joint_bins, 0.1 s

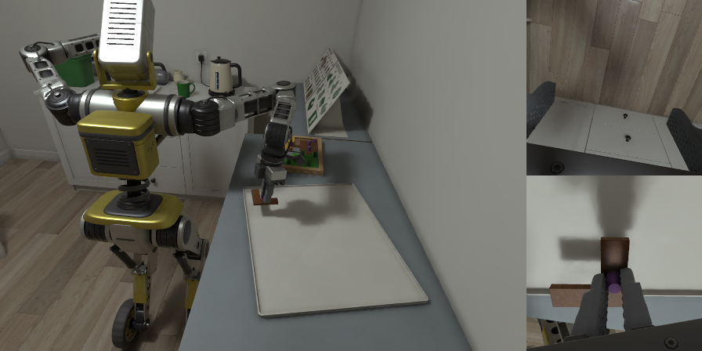R joints 97 46 84 139 82 83 -123, -59 -424 71, -6 9 -99, -88 -47 1, 14. L joints 116 48 -102 90 -73 98 -138, 469 254 195, 0 0 -100, 0 100 0, 110. Torso joints 365. Base. Camera -833 -462 644, 84 5 -54, 9 -99 4

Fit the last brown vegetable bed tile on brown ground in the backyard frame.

126 114 127 127 124 134 159 0 128 128 128 128 128 128 128 255 128 128 128 128
